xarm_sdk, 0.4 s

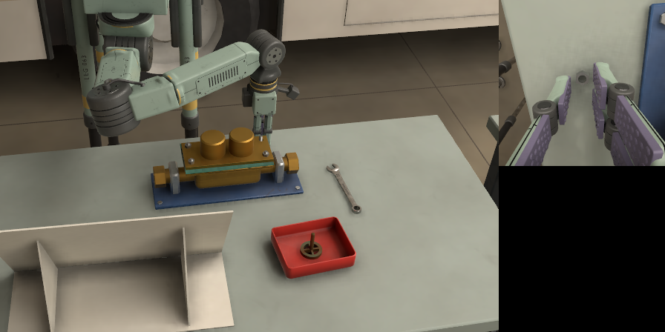R 415 329 36, 0 0 -100, 99 11 0, 21. Base. Camera 1814 242 1130, -76 3 -65, 2 100 3
arm.set_servo_cartesian([415.1, 328.9, 36.3, -179.9, 0.2, 96.2])
arm.set_gripper_position(146)
base.move(0.0, 0.0, 0.0)

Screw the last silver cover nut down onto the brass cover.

arm.set_servo_cartesian([415.1, 329.6, 18.6, -179.9, 0.2, 96.2])
base.move(-0.1, -0.2, 0.0)
